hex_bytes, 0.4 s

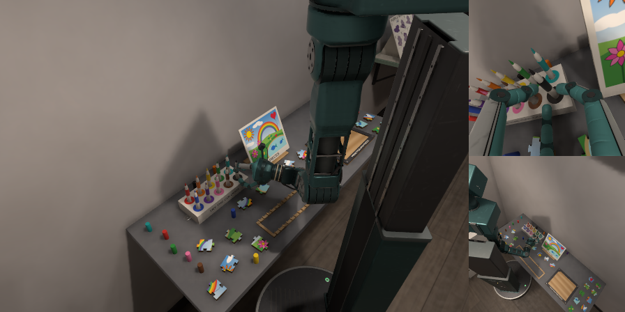R -26 788 842, -73 47 49, 62 77 17, 36, tips 0 -25 152, 23 13 153, -24 14 153. Base. Camera 873, -4 64 77, 100 7 0

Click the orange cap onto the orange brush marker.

7F880875E800800800C338008008008008008008157F6806800800800
